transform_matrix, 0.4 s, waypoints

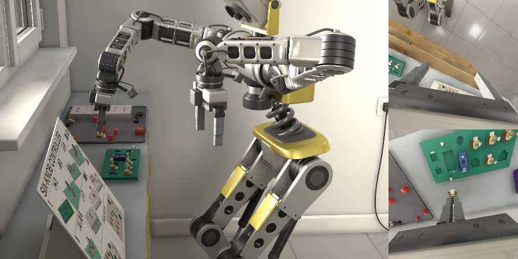R 508 -142 110, 18 -6 -98, 29 96 0, 5. L 321 311 222, 0 0 -100, 0 100 0, 110. Base. Camera 830 1588 710, -33 -89 -33, -94 34 1
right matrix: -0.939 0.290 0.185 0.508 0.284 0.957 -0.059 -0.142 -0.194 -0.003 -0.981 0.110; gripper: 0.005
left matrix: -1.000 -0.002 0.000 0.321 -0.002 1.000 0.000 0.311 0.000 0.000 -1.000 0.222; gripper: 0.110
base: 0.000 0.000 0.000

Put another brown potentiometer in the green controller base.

right matrix: -0.961 0.196 0.196 0.507 0.194 0.980 -0.034 -0.003 -0.199 0.005 -0.980 0.099; gripper: 0.000
left matrix: -1.000 -0.002 0.001 0.321 -0.002 1.000 0.000 0.312 -0.001 0.000 -1.000 0.223
